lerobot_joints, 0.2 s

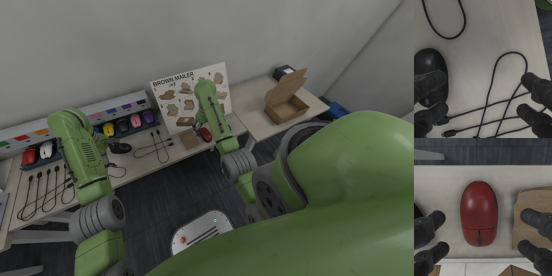R joints 6 -12 79 46 58 -145 -38, 517 -242 860, 2 0 -100, 0 100 0, 74, tips 18 -45 147, 18 45 146, -18 45 146, -18 -45 147. L joints 2 2 68 45 121 147 96, 562 216 873, 4 0 -100, -92 39 -4, 74, tips 18 45 147, 18 -44 146, -18 -45 147, -18 45 146. Torso joints 637. Base. Camera 97 -33 1472, 49 -26 -83, -46 -89 0
{"right_j1.pos": 5.9, "right_j2.pos": -11.5, "right_j3.pos": 78.8, "right_j4.pos": 45.7, "right_j5.pos": 58.2, "right_j6.pos": -145.2, "right_j7.pos": -37.8, "right_grip.pos": 59, "right_thumb_x.pos": 18.2, "right_thumb_y.pos": -44.7, "right_thumb_z.pos": 146.6, "right_index_x.pos": 18.4, "right_index_y.pos": 45.1, "right_index_z.pos": 146.4, "right_middle_x.pos": -18.4, "right_middle_y.pos": 45.0, "right_middle_z.pos": 146.4, "right_ring_x.pos": -18.4, "right_ring_y.pos": -45.0, "right_ring_z.pos": 146.6, "left_j1.pos": 2.2, "left_j2.pos": 2.4, "left_j3.pos": 67.5, "left_j4.pos": 44.6, "left_j5.pos": 121.0, "left_j6.pos": 146.6, "left_j7.pos": 96.0, "left_grip.pos": 58, "left_thumb_x.pos": 18.1, "left_thumb_y.pos": 45.3, "left_thumb_z.pos": 146.8, "left_index_x.pos": 18.4, "left_index_y.pos": -44.4, "left_index_z.pos": 146.2, "left_middle_x.pos": -18.4, "left_middle_y.pos": -45.0, "left_middle_z.pos": 146.7, "left_ring_x.pos": -18.4, "left_ring_y.pos": 44.9, "left_ring_z.pos": 146.5, "t1.pos": 637.2, "forward.pos": 0.0, "left.pos": 0.0, "turn_left.pos": 0.0}

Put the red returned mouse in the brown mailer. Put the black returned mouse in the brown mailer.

{"right_j1.pos": 6.6, "right_j2.pos": -8.9, "right_j3.pos": 73.7, "right_j4.pos": 45.8, "right_j5.pos": 55.5, "right_j6.pos": -141.9, "right_j7.pos": -40.5, "right_grip.pos": 59, "right_thumb_x.pos": 18.2, "right_thumb_y.pos": -45.1, "right_thumb_z.pos": 147.0, "right_index_x.pos": 18.4, "right_index_y.pos": 44.8, "right_index_z.pos": 146.3, "right_middle_x.pos": -18.4, "right_middle_y.pos": 44.6, "right_middle_z.pos": 146.4, "right_ring_x.pos": -18.4, "right_ring_y.pos": -45.5, "right_ring_z.pos": 146.9, "left_j1.pos": 1.1, "left_j2.pos": 18.9, "left_j3.pos": 51.8, "left_j4.pos": 38.7, "left_j5.pos": 127.8, "left_j6.pos": 137.9, "left_j7.pos": 102.8, "left_grip.pos": 59, "left_thumb_x.pos": 18.2, "left_thumb_y.pos": 45.1, "left_thumb_z.pos": 146.1, "left_index_x.pos": 18.4, "left_index_y.pos": -44.7, "left_index_z.pos": 146.2, "left_middle_x.pos": -18.4, "left_middle_y.pos": -44.9, "left_middle_z.pos": 146.7, "left_ring_x.pos": -18.4, "left_ring_y.pos": 45.2, "left_ring_z.pos": 146.5, "t1.pos": 638.1, "forward.pos": 0.1, "left.pos": -0.1, "turn_left.pos": 0.0}
